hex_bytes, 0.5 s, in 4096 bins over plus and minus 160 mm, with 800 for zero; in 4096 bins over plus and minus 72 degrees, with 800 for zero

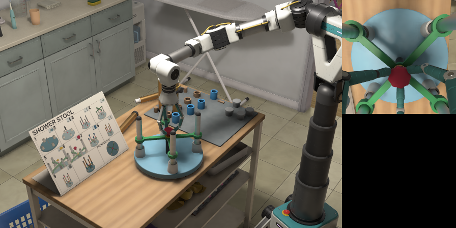R -9 1223 1791, -1 100 0, 33 0 -94, 33, tips 0 -22 198, 22 9 198, -18 14 199. Base. Camera 1383, 0 54 84, 100 0 0

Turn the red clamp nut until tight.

8068028028018018BFE5580081D7F47D28037EA8157E47E8800800800
